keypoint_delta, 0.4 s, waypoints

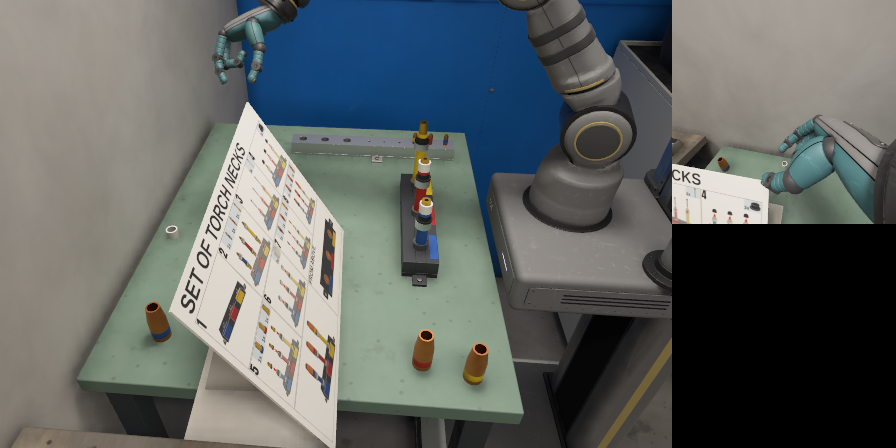R -153 326 741, -6 71 -70, -97 12 21, 22, tips 13 14 105, 13 61 105, 5 37 62. Base. Camera 627, 0 64 77, 100 0 0

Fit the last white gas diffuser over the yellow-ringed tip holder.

R403617476447504507460496518t500502500i500498499 B500500500
